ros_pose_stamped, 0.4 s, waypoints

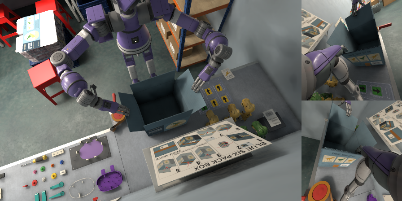R 510 -248 1122, 0 0 -100, 47 88 0, 96, tips 15 -36 106, 21 129 107, 5 132 108, -11 134 102. L 496 309 1122, 1 0 -100, -51 86 -1, 96, tips 15 37 106, 21 -130 107, 5 -132 108, -11 -134 102. Base. Camera 882 -62 2097, -35 3 -94, 29 95 -8
right_pose: {position: {x: 0.5102, y: -0.2481, z: 1.1217}, orientation: {x: -0.244, y: -0.970, z: -0.001, w: 0.001}}
right_gripper: {position: 0.0960}
right_thumb: {thumb_x: 0.0147, thumb_y: -0.0363, thumb_z: 0.1062}
right_index: {index_x: 0.0209, index_y: 0.1295, index_z: 0.1071}
right_middle: {middle_x: 0.0046, middle_y: 0.1315, middle_z: 0.1076}
right_ring: {ring_x: -0.0109, ring_y: 0.1344, ring_z: 0.1018}
left_pose: {position: {x: 0.4961, y: 0.3092, z: 1.1222}, orientation: {x: -0.264, y: 0.964, z: -0.003, w: 0.003}}
left_gripper: {position: 0.0960}
left_thumb: {thumb_x: 0.0153, thumb_y: 0.0366, thumb_z: 0.1062}
left_index: {index_x: 0.0211, index_y: -0.1300, index_z: 0.1067}
left_middle: {middle_x: 0.0048, middle_y: -0.1316, middle_z: 0.1076}
left_ring: {ring_x: -0.0108, ring_y: -0.1339, ring_z: 0.1023}
base: {forward: 0.0000, left: 0.0000, turn_left: 0.000}

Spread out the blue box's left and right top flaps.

right_pose: {position: {x: 0.5115, y: -0.2940, z: 1.0671}, orientation: {x: -0.249, y: -0.968, z: 0.000, w: 0.002}}
right_thumb: {thumb_x: 0.0146, thumb_y: -0.0359, thumb_z: 0.1067}
right_index: {index_x: 0.0209, index_y: 0.1301, index_z: 0.1069}
right_middle: {middle_x: 0.0042, middle_y: 0.1304, middle_z: 0.1082}
right_ring: {ring_x: -0.0135, ring_y: 0.1274, ring_z: 0.1068}
left_pose: {position: {x: 0.4944, y: 0.3542, z: 1.0674}, orientation: {x: -0.269, y: 0.963, z: -0.001, w: 0.002}}
left_thumb: {thumb_x: 0.0152, thumb_y: 0.0368, thumb_z: 0.1060}
left_index: {index_x: 0.0212, index_y: -0.1302, index_z: 0.1066}
left_middle: {middle_x: 0.0043, middle_y: -0.1297, middle_z: 0.1085}
left_ring: {ring_x: -0.0143, ring_y: -0.1275, ring_z: 0.1067}
